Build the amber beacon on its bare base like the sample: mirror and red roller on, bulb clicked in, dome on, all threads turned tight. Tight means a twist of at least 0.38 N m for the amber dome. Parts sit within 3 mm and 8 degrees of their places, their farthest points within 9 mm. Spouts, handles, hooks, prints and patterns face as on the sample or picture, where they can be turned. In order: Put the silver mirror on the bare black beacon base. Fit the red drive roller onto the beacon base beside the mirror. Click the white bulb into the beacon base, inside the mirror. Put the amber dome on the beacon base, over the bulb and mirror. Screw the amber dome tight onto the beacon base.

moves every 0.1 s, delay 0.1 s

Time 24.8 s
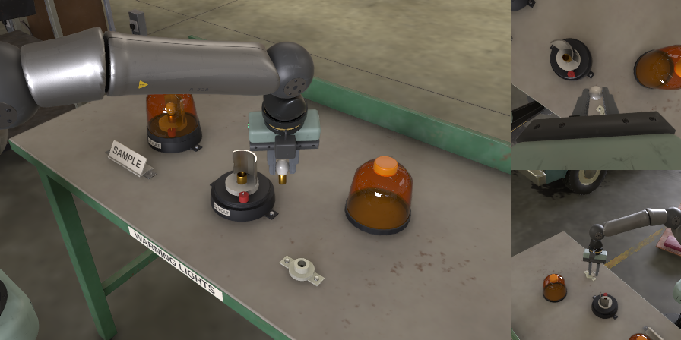C538 R507631423504593536600499491024e418559371

R470497535518526496500
R474507530515522496500
R479517523511516496500
R486524515507510497500
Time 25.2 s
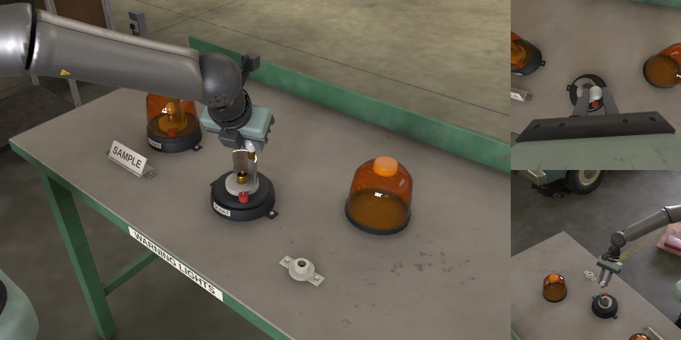C538 R495632437525581552590500457024e402550373

R492526508504506498500
R496521504502503499500
R498514501
R500507500
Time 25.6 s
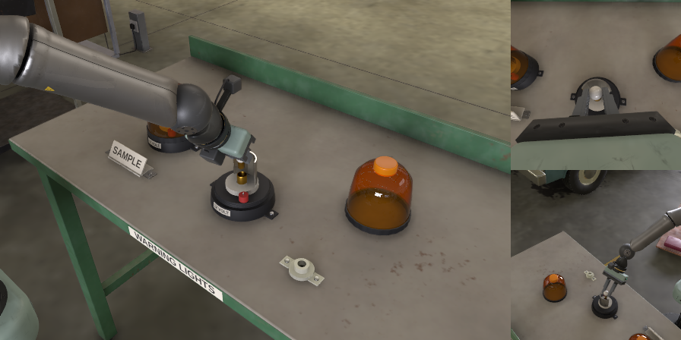C538 R491642441532578554586500449024e403551372

hold
hold
hold
R500503500
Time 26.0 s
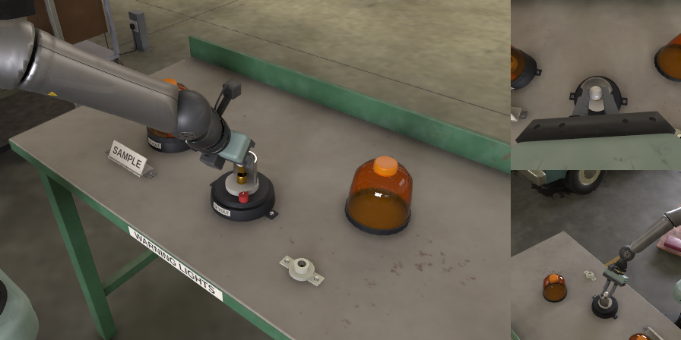C538 R491643441532578554586500450024e404551372

R500506500500500499500
R500509500
R500510500
R500511500
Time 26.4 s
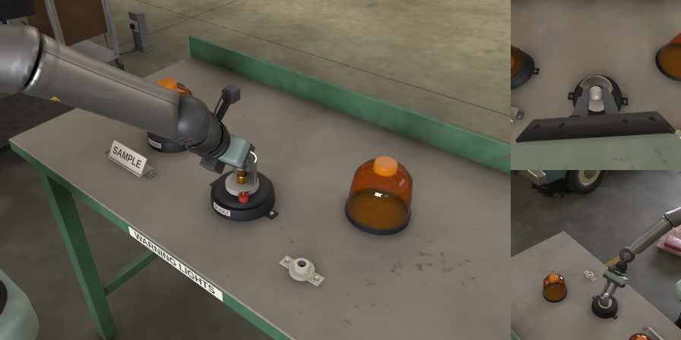C538 R491646441532577554586499450024e406552371

R500512500
R500512500
R500513500
hold
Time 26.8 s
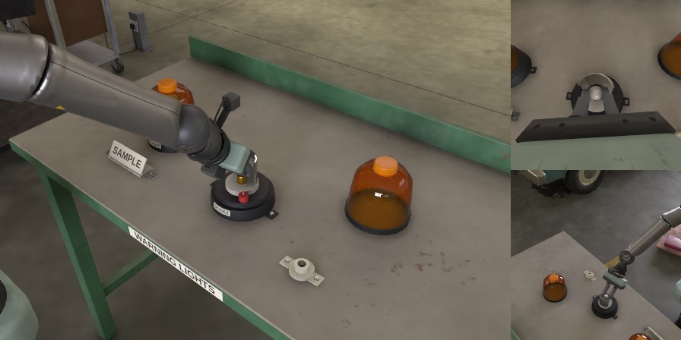C538 R491648441534576555586499449024e408553369

hold
hold
R499507500
R499502500
R499501500
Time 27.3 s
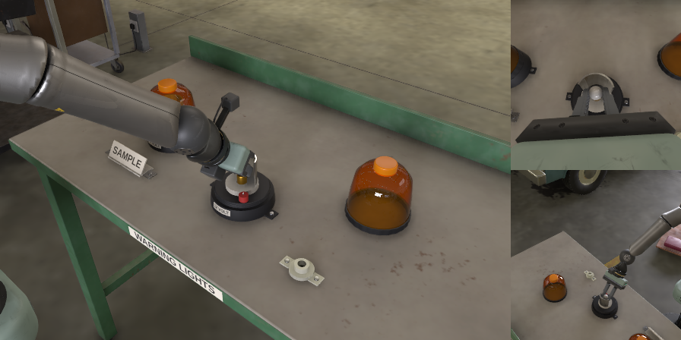C538 R491648441533576555586499449024e407553370

R500500500500500501510
R500500500500500501504
hold
R500500500
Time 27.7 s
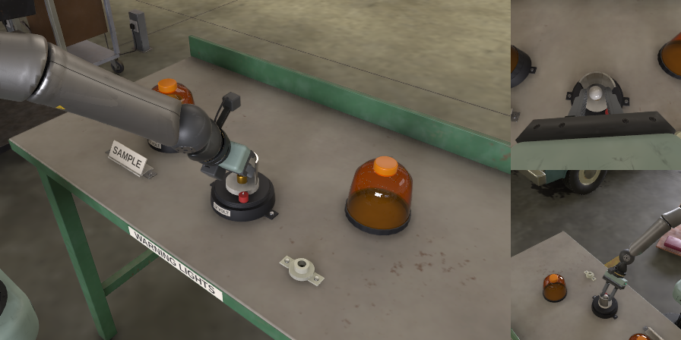C538 R491648441533577555586499449028e407553370

hold
hold
hold
R497494495
R495487490
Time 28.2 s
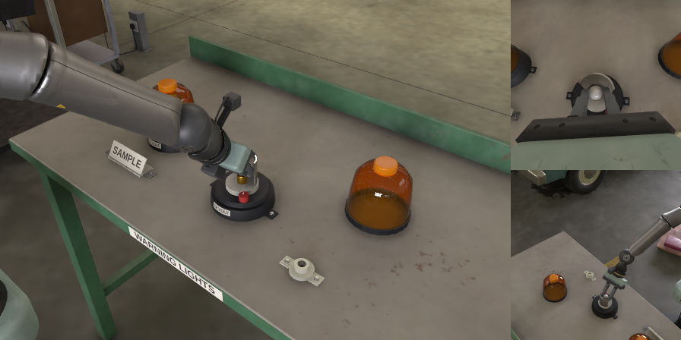C538 R491648441532577555586500449028e406553370

R498482487
R505481487500501500531
R520480487499503501500
R535481487499506501500
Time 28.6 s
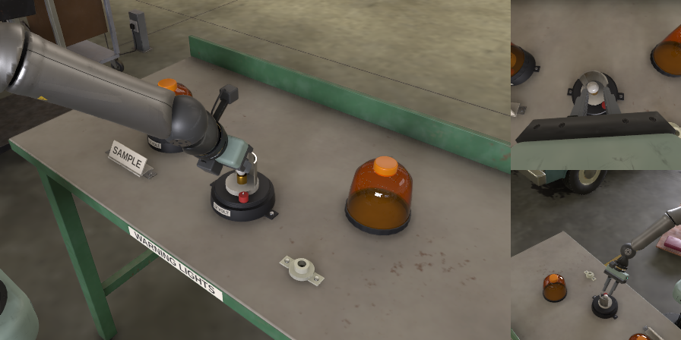C538 R492640435533577554586499448028e402551370

R546484489499509501500
R550486489498511501500
R553488491498512502500
R554489492498512502500
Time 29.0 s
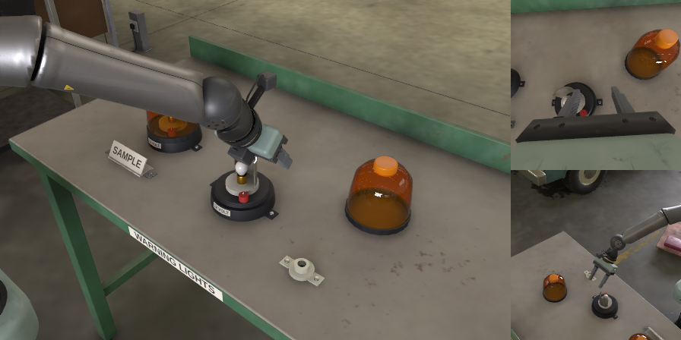C538 R512633430538579547578500437059e412555374

R554490492498512501500
R553491493498512501500
R552493494499511501500
R551497495499510501500
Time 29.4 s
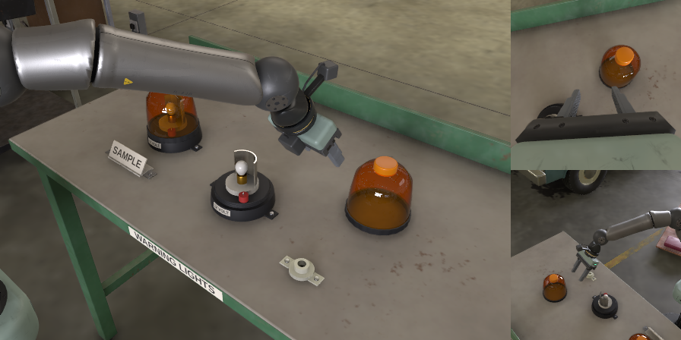C538 R536629426543582537565500424059e427566381

R545502497499508501500
R536505501499505500500
R523507503
R513507503500501499500
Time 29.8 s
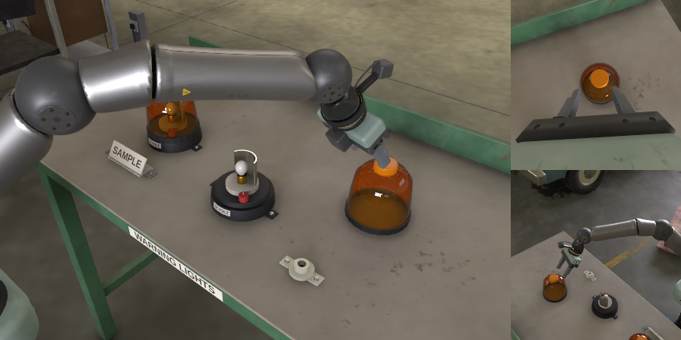C538 R554630426545583532557500418059e440579386

R506504501
hold
hold
hold
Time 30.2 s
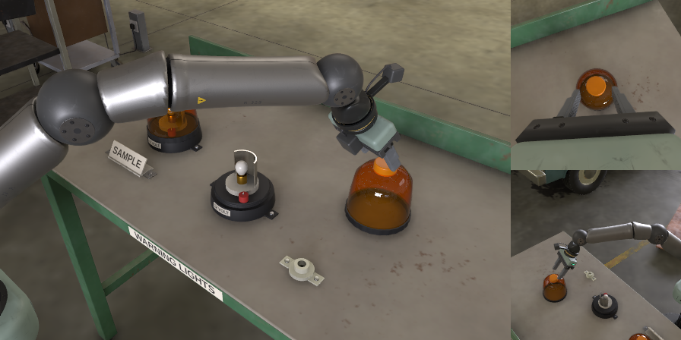C538 R556632426546583532557500418059e441580387

R503506502
R506511504
R507514505
R506511505
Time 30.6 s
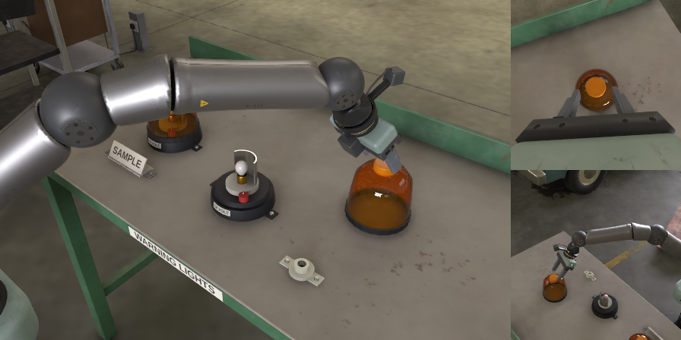C538 R558635427546583532557500418059e443583388

R505508504
R503507503
R502503501
hold
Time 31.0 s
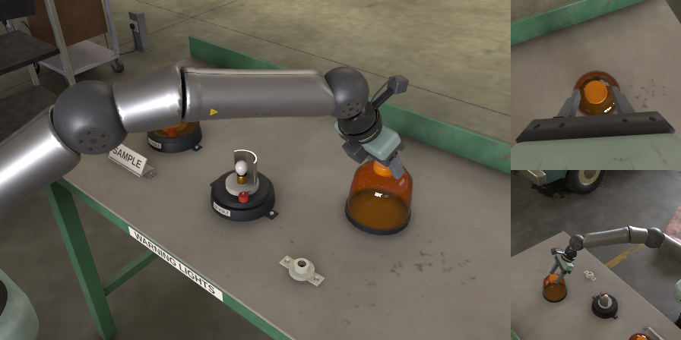C538 R559638429546583532557500418059e445586389

hold
R499500500501500500475
hold
R500500500500500500500
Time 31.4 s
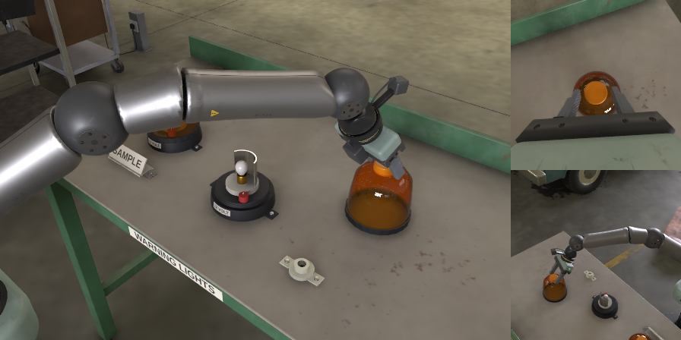C538 R559638429546583532557500418042e444586388

hold
hold
hold
R496494498500500500490
R490487497500499500500
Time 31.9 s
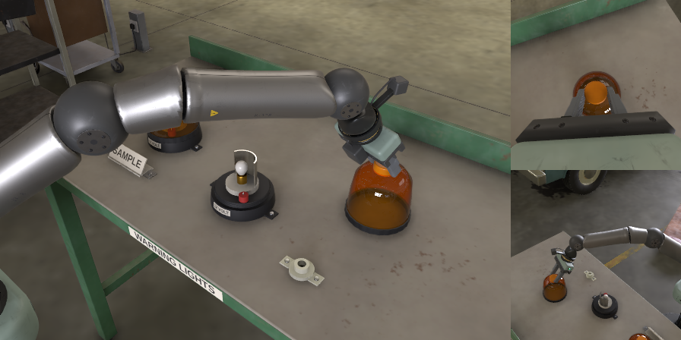C538 R559638429546583532557500418042e444585388

R480476498500495500500
R471470501500490500500
R463468504500483500500
R458468507500476500500
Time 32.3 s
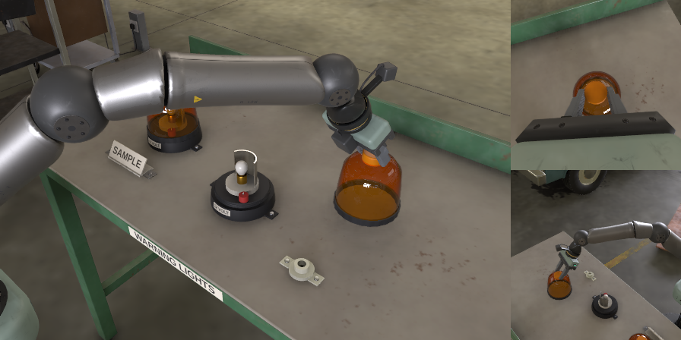C538 R549628429542583537566500425042e436574383

R457469509500473500500
R456469510501472499500e484485481
R455471510501472500500e486487483
R454471510500472500500e487489488
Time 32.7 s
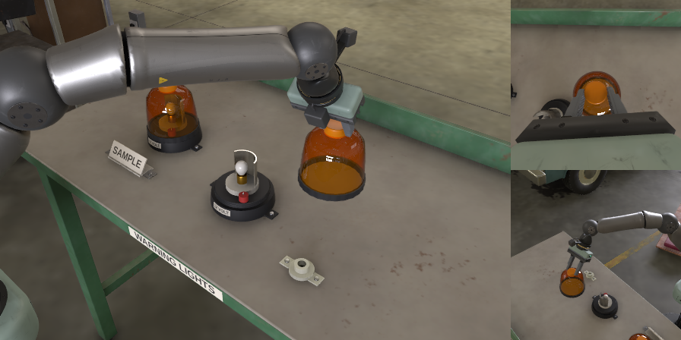C538 R530615433524583550590500456042e429567376

R453473511500472500500e488490493
R452476510501472500500
R453481509501473500500
R456489508500475500500
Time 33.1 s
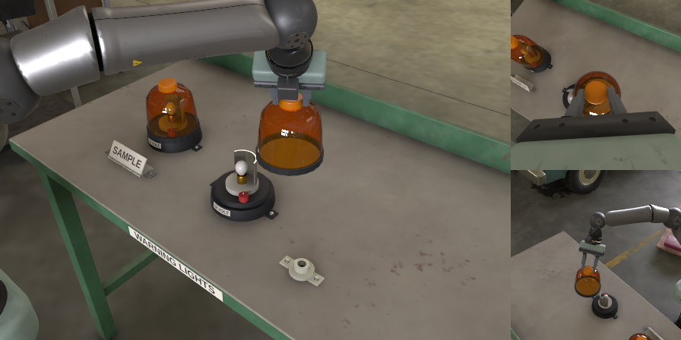C538 R509605437502583556600500497042e423563373

R462501507500479500500
R468512506500483500500
R477523504500487500500
R486531502500490500500
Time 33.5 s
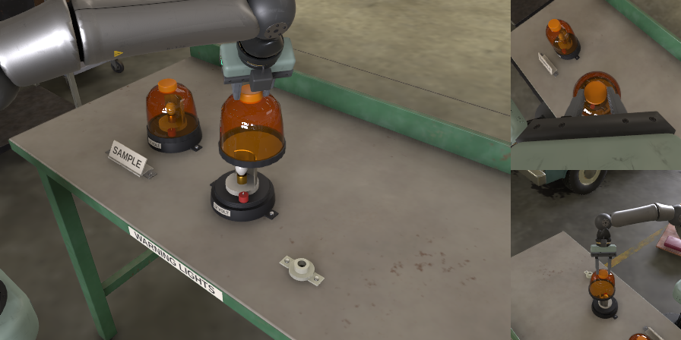C538 R494607440486583554597500526042e419560372

R493532501501494501500
R497527500500497501500
R499519499500499500500
R500512499
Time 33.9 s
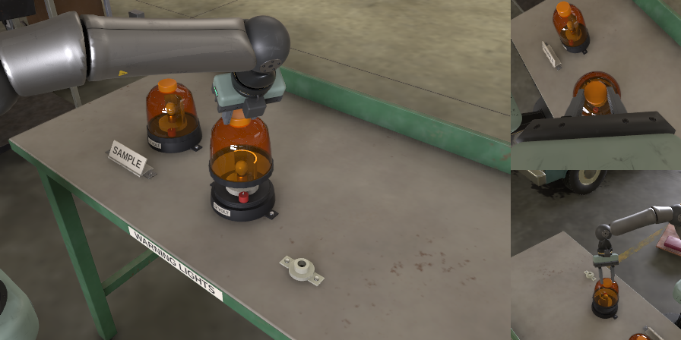C538 R491620441481583553594500534042e421562370

R500505499
hold
hold
hold
R500504501
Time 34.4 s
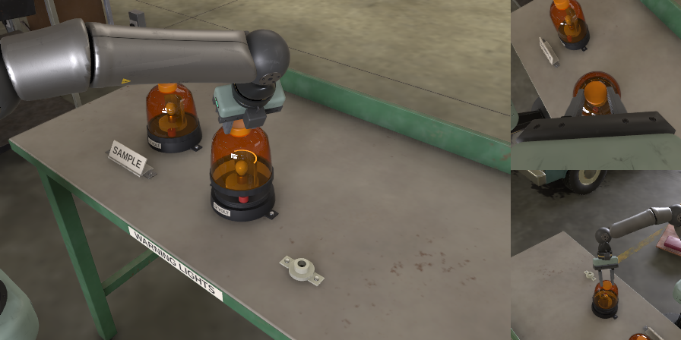C538 R491623440481583553594500534042e421562370

R500509501
R500512500
R500512499
R500510499
